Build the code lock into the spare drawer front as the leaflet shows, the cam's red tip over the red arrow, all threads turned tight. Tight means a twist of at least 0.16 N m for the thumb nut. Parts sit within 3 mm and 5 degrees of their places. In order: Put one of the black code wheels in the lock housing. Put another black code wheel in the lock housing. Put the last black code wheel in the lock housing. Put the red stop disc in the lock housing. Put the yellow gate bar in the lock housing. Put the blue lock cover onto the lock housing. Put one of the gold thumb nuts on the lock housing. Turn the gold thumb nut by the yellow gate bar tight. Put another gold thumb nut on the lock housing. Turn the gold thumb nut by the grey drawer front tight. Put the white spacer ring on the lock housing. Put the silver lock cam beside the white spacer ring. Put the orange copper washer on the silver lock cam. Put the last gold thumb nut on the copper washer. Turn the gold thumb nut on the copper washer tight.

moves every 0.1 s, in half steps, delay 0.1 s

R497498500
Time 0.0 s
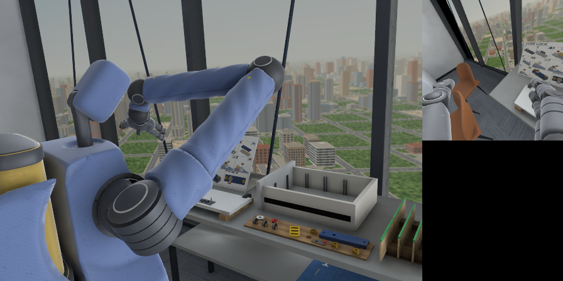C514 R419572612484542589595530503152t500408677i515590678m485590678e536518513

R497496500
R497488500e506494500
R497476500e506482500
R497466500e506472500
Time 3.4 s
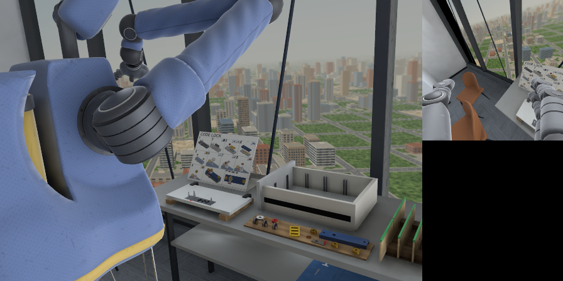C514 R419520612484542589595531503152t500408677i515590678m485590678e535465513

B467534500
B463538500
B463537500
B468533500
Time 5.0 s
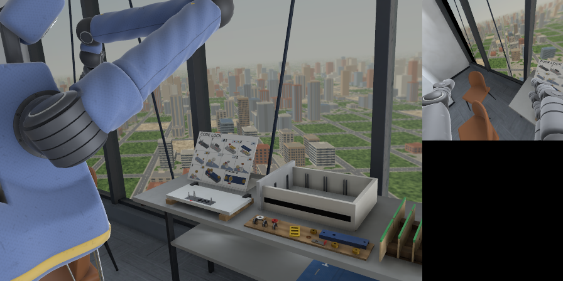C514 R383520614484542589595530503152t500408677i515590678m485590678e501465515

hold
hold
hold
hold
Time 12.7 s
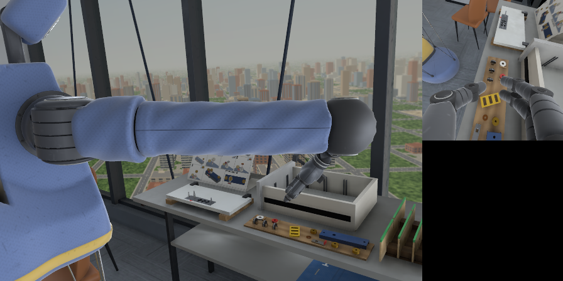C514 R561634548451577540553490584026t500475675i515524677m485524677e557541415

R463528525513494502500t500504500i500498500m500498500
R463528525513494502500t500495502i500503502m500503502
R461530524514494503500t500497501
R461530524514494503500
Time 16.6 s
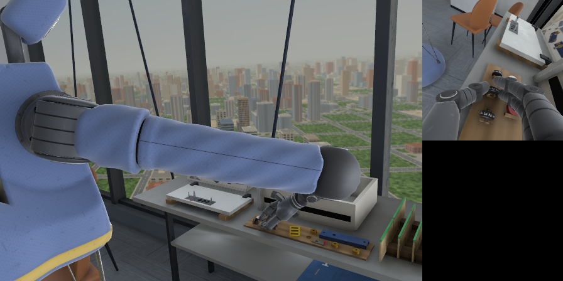C514 R541666562442565550544472586010t500483675i515509675m485521678e554566421

hold
hold
R499492501i500499500
R499488501e501492504
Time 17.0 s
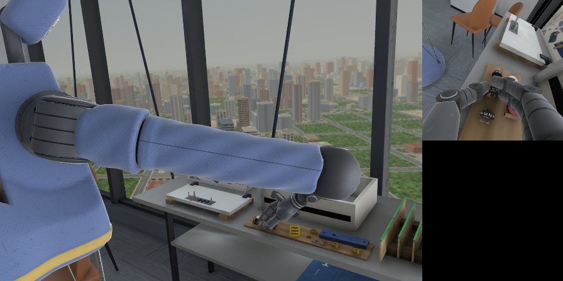C514 R541666562442565550544473586008t500483675i515506673m485522678e554566421

R497482500t500511496i500500501e503488503
R496470499t500510496m500483494
R491432503t500509497i500501501
R484400513t500508497i500502500m500485495
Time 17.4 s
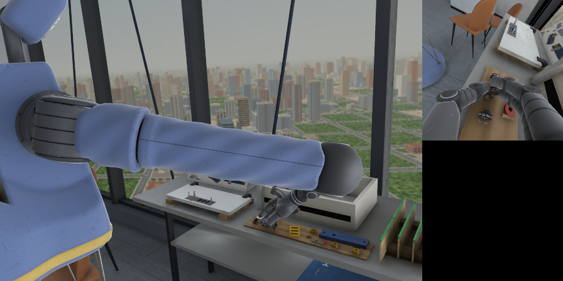C514 R541661562442565550544472586008t500483675i515506674m485522679e554563420

R457412536e506472511
R428444558t500507497i500502500e502492537
R413472574m500486495e498510552
R408490578t500508497m500485495e495520561
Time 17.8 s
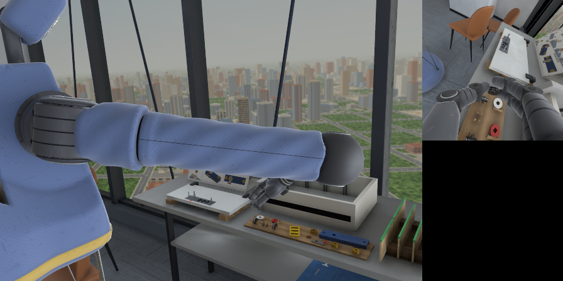C514 R530645571443565550544472586010t500483675i515508674m485522679e555558422

R406498578t500509497i500499501m500484495e491526562
R407496577500502500500t500510496i500499500e489526566
R407496577e488524571
R406496578t500510497e485524573
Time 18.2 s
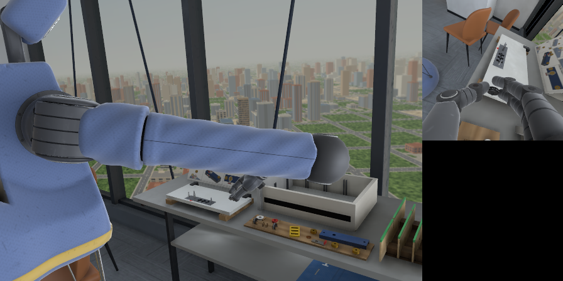C514 R511645589443565550544473586009t500482676i515507675m485521679e554562436

R407498579t500509497e482524576
R408498578501502499500t500508498i500501501m500485495e479522579
R410498574t500507498m500487496e476522576
R419496565500502500500t500506498i500502501e476520570
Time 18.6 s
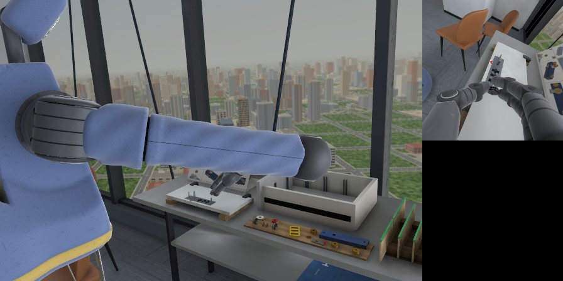C514 R491645607443565550544473585010t500482676i515508675m485521679e550567454

R441500546t500506498m500488496e481518549
R469502525t500505498i500503501m500489496e488512525
R487500510t500504499e494508508
Rm500490497e499502501
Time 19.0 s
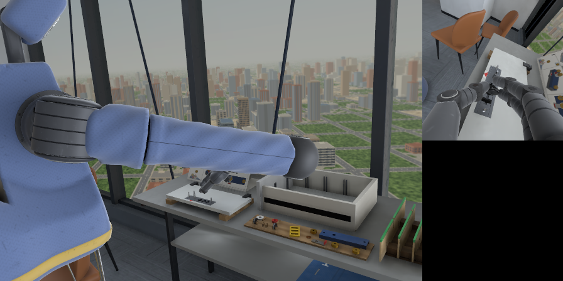C514 R480645615443565551545473585011t500482676i515510676m485521679e547570465

hold
Ri500501500
Rt500504498m500491497
hold
Ri500501501
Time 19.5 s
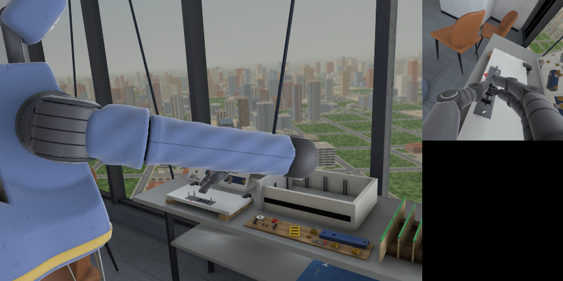C514 R480645616443565551545473585013t500481677i515511676m485521679e546570466

Rt500506498i500499500m500490496
R499498499t500508497m500489496
R499500499i500498499
Ri500498499m500489496
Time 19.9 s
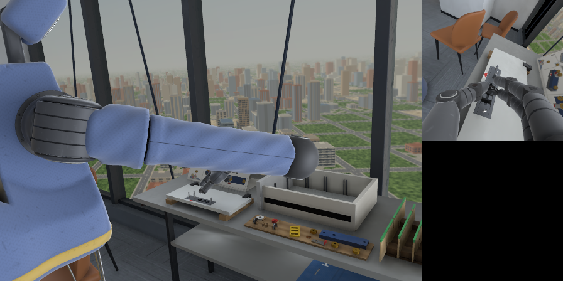C514 R481645615443565551545473585012t500481676i515511676m485520678e546570465

hold
hold
R489496508
R480498517
R477506519
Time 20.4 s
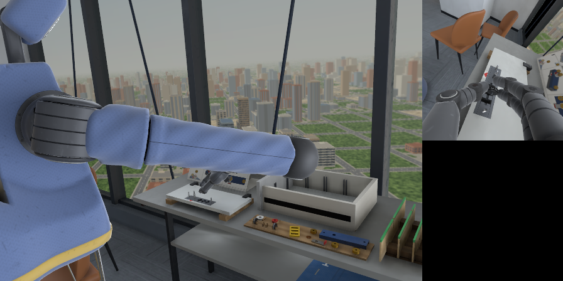C514 R480645616443565551545473585012t500481676i515509676m485520678e546570466

R480512520501502499500
R480516520
R479520518
R483522514
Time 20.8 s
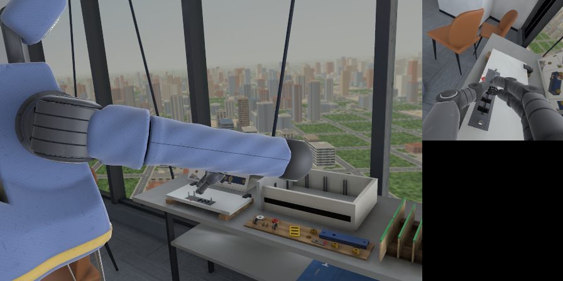C514 R476648621444565551545472585011t500481676i515509676m485520678e544573470

R490520507
R494514503
R497508500
R497504500e500498503
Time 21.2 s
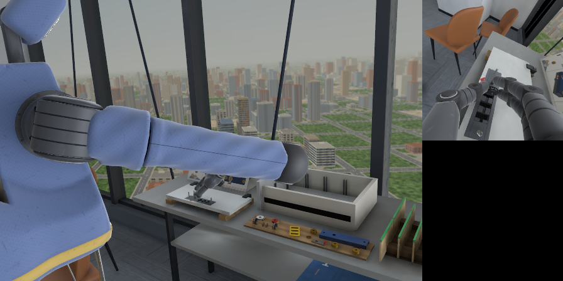C514 R474653623444565552546472585011t500481676i515509676m485520678e542576473

hold
hold
hold
hold
R497500500
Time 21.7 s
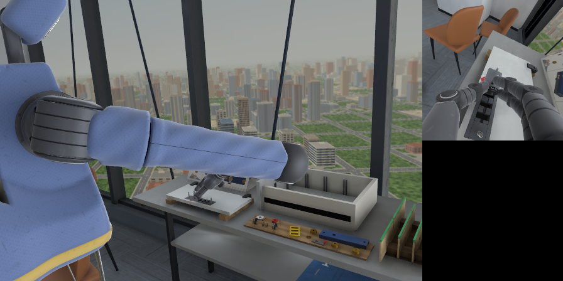C514 R474654623444565552546472585011t500481676i515509676m485520678e542575473

R497502500499500501500
R497504500
R499506501
R497506500
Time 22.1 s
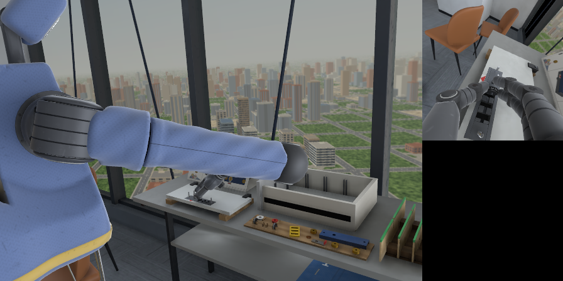C514 R474655623443565551546473585011t500481676i515509676m485520678e542576473

R497506500
R497508500
R497508500
R497508500
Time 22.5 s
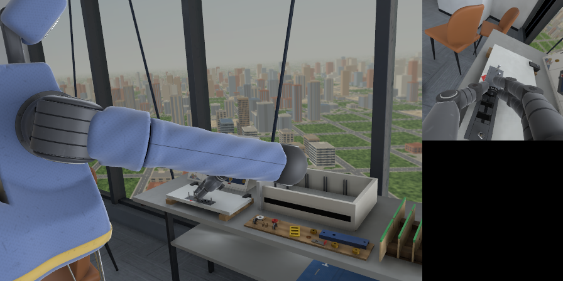C514 R474657623443565551546473585011t500481676i515509676m485520678e541577473

R499508499
R499506499
hold
hold
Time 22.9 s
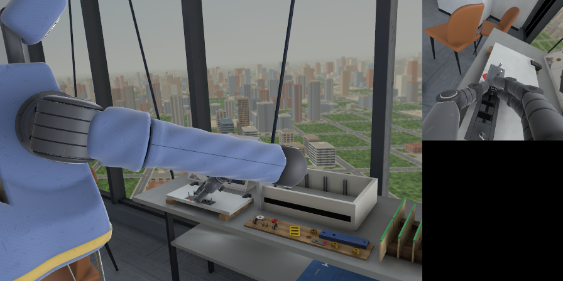C514 R474658622443565551546473585011t500481676i515509676m485520678e541578473

Rt500504499m500494498
Rt500500499m500499500
Rt500498500i500502500m500501500
Rt500497500i500503500m500502500
Rt500496500i500505500m500503499
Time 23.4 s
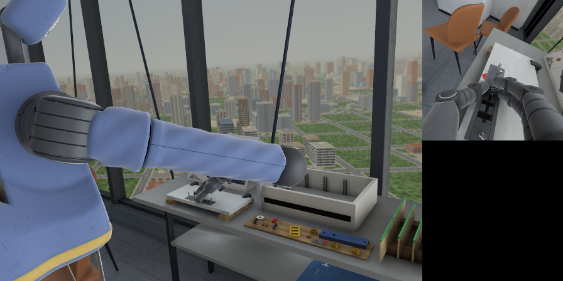C514 R474658623443565551546473585014t500480676i515510675m485522679e541578473

Rt500493500i500510501m500505499
Rt500491501i500511502
Rt500491502i500509502m500501500
Rt500491502i500506501m500499500
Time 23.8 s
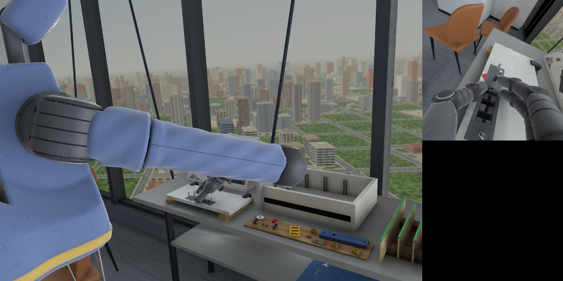C514 R474658623443565551546473585025t500476675i515520677m485527678e541578473

Ri500503501
Rt500492502i500502501
hold
Rt500493502
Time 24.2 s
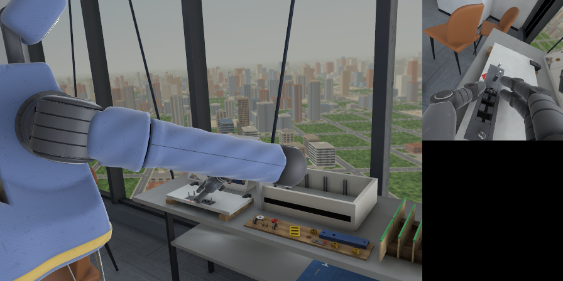C514 R474658623443565551546473585029t500474676i515525678m485526678e541578473

hold
hold
R494498500t500492503
R496492499
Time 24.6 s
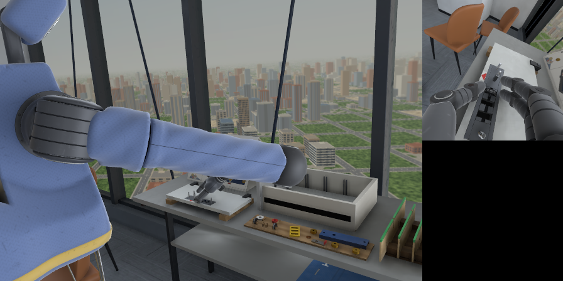C514 R474658623443565551546473585029t500473676i515525678m485526678e541578473

R503480494
R516472485t500497501
R544476460t500504499e523478458
R570490434t500507498e529480433
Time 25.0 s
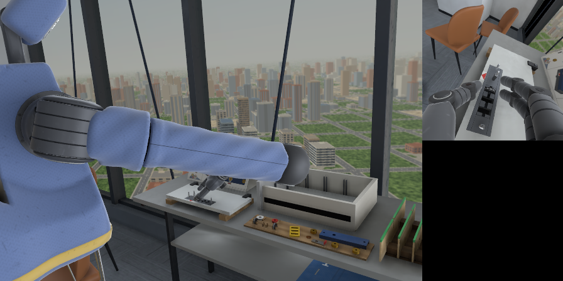C514 R477654620444565551546473585036t500466679i515525678m485526678e542576471

R584496423e529482421
R583498425500498500500e525482425
R583498428e522482431
R583498428500498500500e521478432
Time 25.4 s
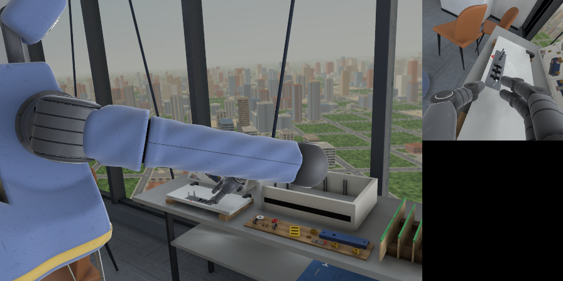C514 R495653603444565551545472585030t500473677i515525678m485526678e549571455

R583498428500498500500
R584498426
R586498425500498500500
R584498426e511476442
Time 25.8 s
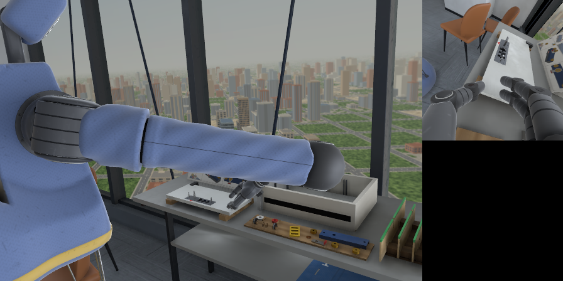C514 R516654585443564551545472585030t500473677i515525678m485526678e553566435

R583496428e511472451
R583496428e508478453
R584498426500498500500e505480453
R582500426e505482462
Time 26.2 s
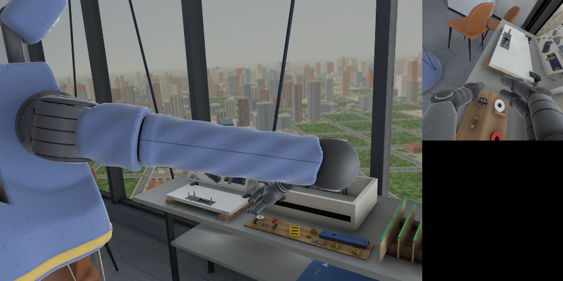C514 R533653570443564551544472585030t500473677i515525678m485526678e555562425

R576500432e505482470
R567502440
R540510464
R512512486
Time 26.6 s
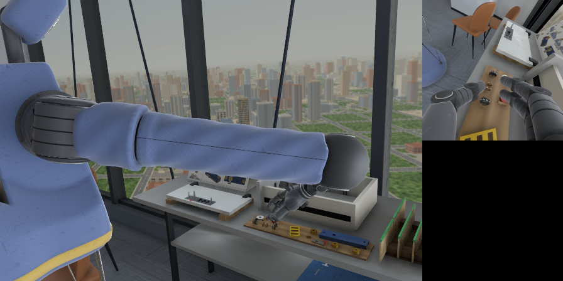C514 R549655555442564551544472585030t500473677i515525678m485526678e555558415

R496508501
hold
hold
hold
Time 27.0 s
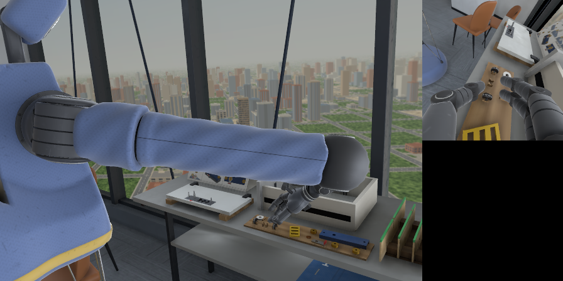C514 R549656555442564551544472585030t500473677i515525678m485526678e555558416

hold
hold
hold
hold
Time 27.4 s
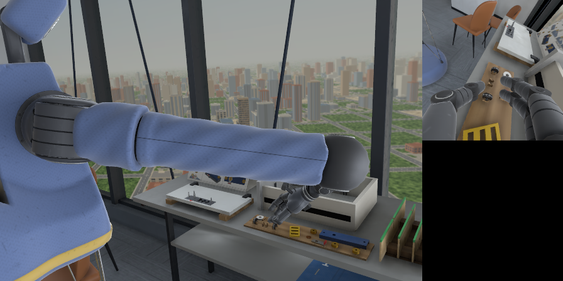C514 R549656555442564551544472585030t500473677i515525678m485526678e555558416

hold
hold
hold
hold
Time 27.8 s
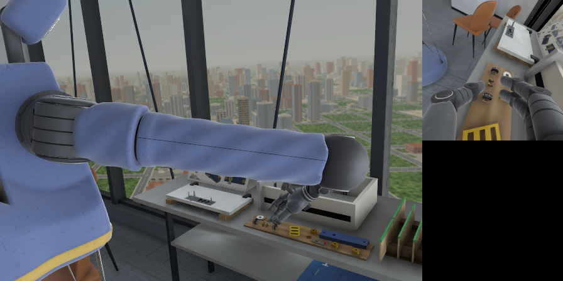C514 R549656555442564551544472585030t500473677i515525678m485526678e555558416

hold
hold
hold
R497504500
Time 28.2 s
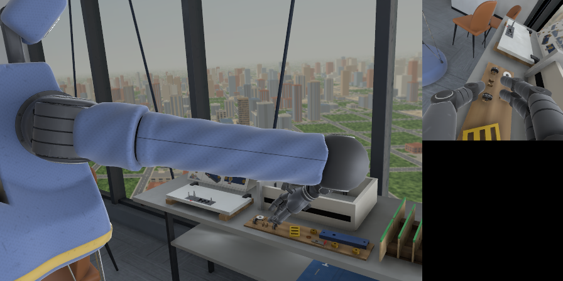C514 R549656555442564551544472585030t500473677i515525678m485526678e555558416

R499514499
R499522499
R499526499
R499524499
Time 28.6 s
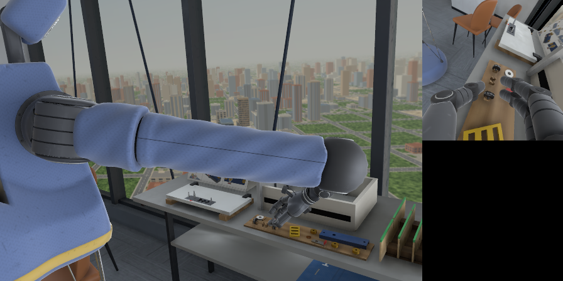C514 R549660555442564550544472586030t500473677i515525678m485526678e555560417

R499522499
R497516500
R497510500
R497504500
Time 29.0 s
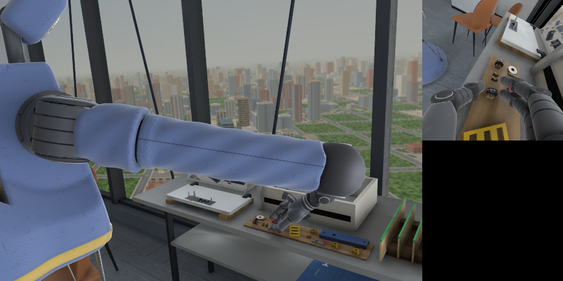C514 R550665555442564550544472586030t500473677i515525678m485526678e554563418

hold
R497498500
hold
hold
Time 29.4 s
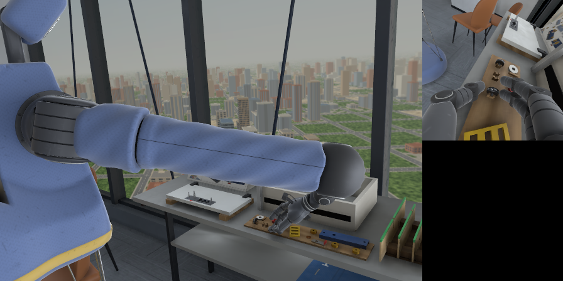C514 R549666555442564550544472585030t500473677i515525678m485526678e554563418

hold
hold
hold
Rt500501500
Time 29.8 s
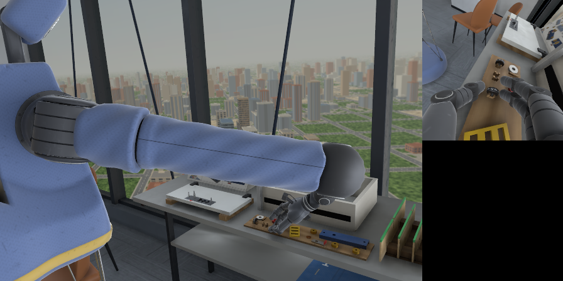C514 R549666555442564550544472585030t500473677i515525678m485526678e554563418

Rt500505500i500494500m500495500
hold
Rt500506500i500494500m500495500
Rt500505500i500495500m500499500
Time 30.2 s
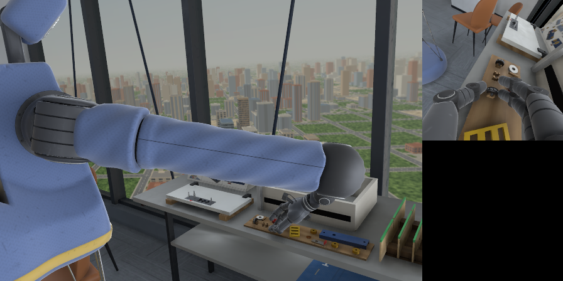C514 R550666555442564550544472585021t500478677i515520678m485522678e554563418

Rt500501499i500499499m500499499
Rt500506497i500495498m500494498
Rt500512495i500492496m500489496
Rt500517493i500488495m500485495
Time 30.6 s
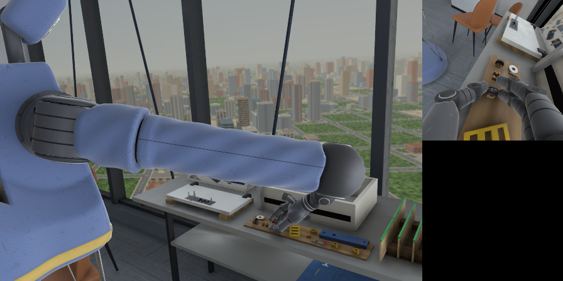C514 R550666555442564550544472585016t500480676i515516677m485522678e554563418

Rt500517492i500488495m500482493
Rt500516493i500492497
Rt500516493i500495499m500480493
hold
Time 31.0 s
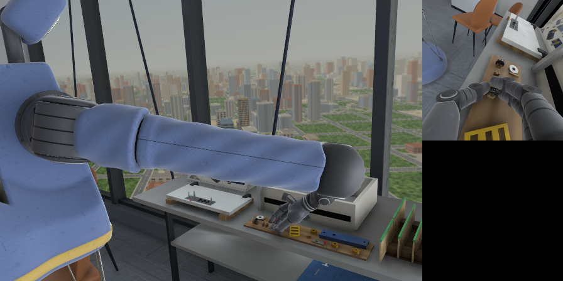C514 R549666555442564550544472585007t500484675i515503672m485522678e554563418

Rt500515494i500500501
Rt500513495i500502501m500481493
Rt500511496i500503501m500483494
Rt500510496m500484494
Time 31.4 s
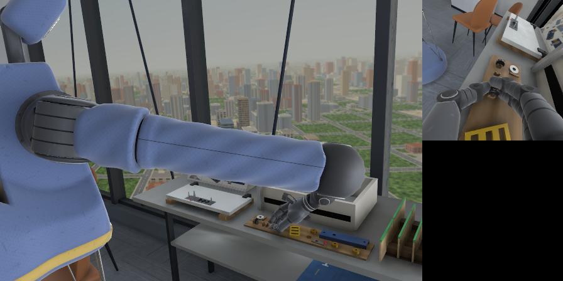C514 R550666555442564551544472585006t500484675i515503673m485523678e554563418

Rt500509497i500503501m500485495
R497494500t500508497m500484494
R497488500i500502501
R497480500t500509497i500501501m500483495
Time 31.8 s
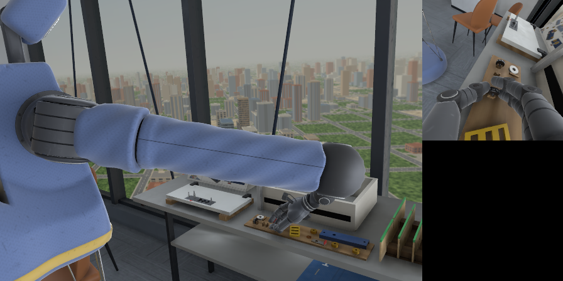C514 R550665555442564551544472585008t500483675i515506674m485522678e554563418

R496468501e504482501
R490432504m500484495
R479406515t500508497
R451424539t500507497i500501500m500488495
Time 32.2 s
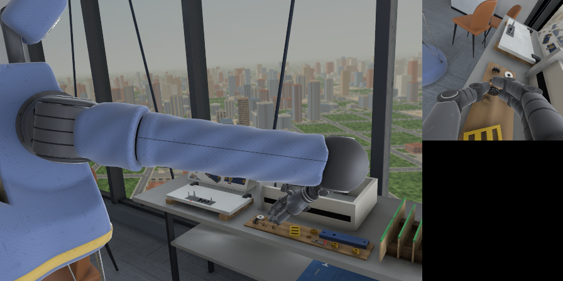C514 R549655556443564551544472585009t500483676i515507675m485521679e555559416

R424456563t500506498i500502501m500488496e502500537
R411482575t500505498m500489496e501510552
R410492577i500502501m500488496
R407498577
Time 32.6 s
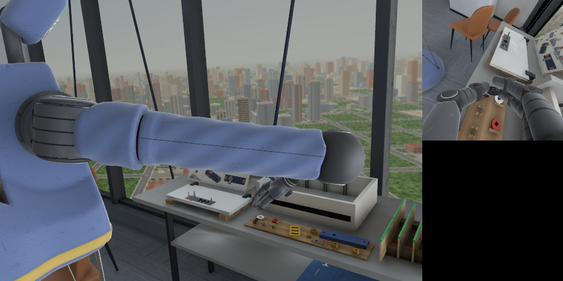C514 R533647570442564550544472586010t500482676i515508675m485521678e555557421

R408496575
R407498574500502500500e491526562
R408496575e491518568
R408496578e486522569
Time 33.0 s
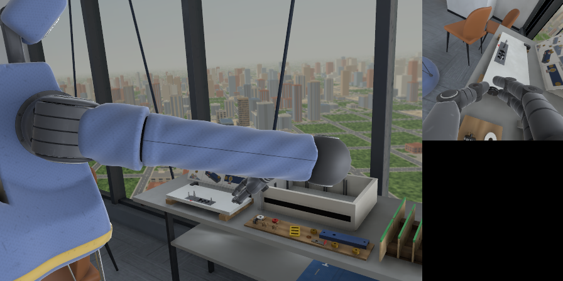C514 R513647587442565550544473585011t500482676i515509676m485521678e554563434

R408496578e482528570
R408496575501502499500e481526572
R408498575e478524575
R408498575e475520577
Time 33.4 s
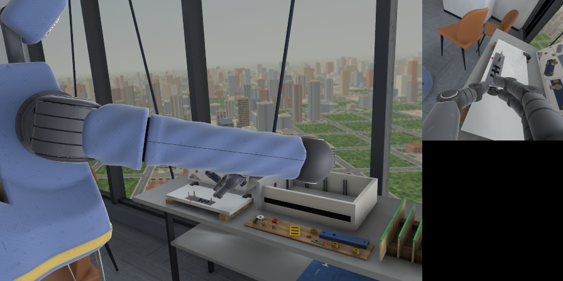C514 R494647604443565551545472585011t500482676i515509676m485521678e551567451

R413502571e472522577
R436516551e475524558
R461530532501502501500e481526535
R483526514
